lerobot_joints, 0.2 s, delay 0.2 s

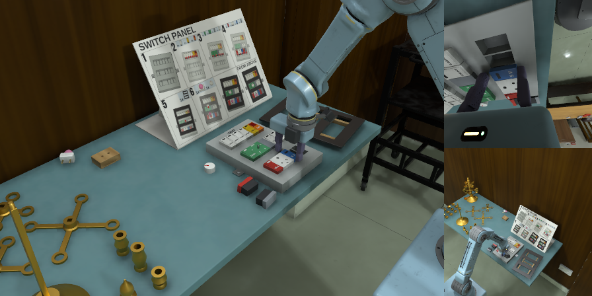R joints -8 32 -10 118 1 36 -108, 500 3 867, -1 0 -100, -100 0 1, 53. Torso joints 484. Camera 52 750 1475, 57 -60 -57, -73 -69 0
{"j1.pos": -7.7, "j2.pos": 32.0, "j3.pos": -9.5, "j4.pos": 118.3, "j5.pos": 0.8, "j6.pos": 35.7, "j7.pos": -107.8, "grip.pos": 73, "t1.pos": 484.1}

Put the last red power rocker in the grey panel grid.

{"j1.pos": -20.6, "j2.pos": 30.7, "j3.pos": -19.6, "j4.pos": 115.1, "j5.pos": -4.6, "j6.pos": 44.2, "j7.pos": -90.9, "grip.pos": 73, "t1.pos": 484.0}
